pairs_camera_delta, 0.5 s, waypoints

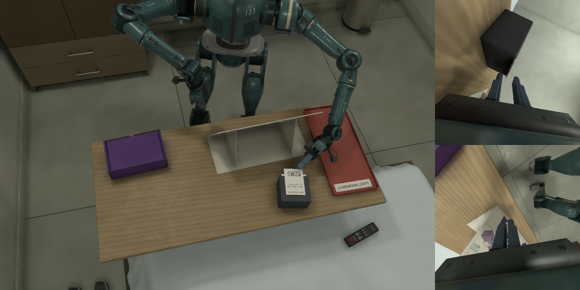R -64 -167 1601, 15 52 84, 9 -86 51, 5. L 334 89 1587, -70 68 -20, 3 -25 -97, 22. Base. Camera 2283, 4 -50 -86

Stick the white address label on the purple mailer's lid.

R: position x=+0 y=+0 z=+0 grip=+3 | L: position x=-6 y=+6 z=-2 rotation rx=+0.0 ry=+0.0 rz=-0.1 | base forward=+0 left=+0 turn_left=+0.0
